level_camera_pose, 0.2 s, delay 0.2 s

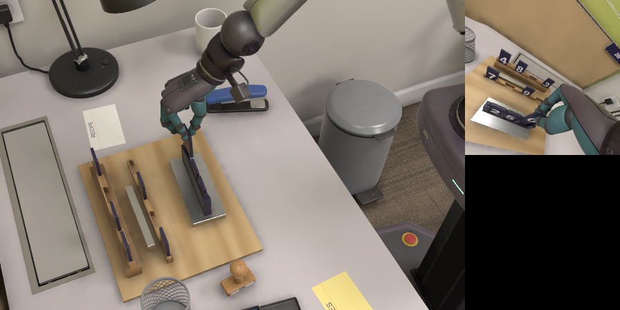R -84 855 750, 0 100 0, -97 0 -23, 1, tips 14 36 125, 24 51 126, 6 55 125, -11 43 56, -22 42 51. Base. Camera 1006, 1 78 63, 100 -1 0
R479714437500600500403500477001t500500500i500500500m500500500r500500500l500500500 B500500500

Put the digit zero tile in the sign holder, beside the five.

R479718437499600502401499485000t504514496i499497498m500496498r500499500l501500501
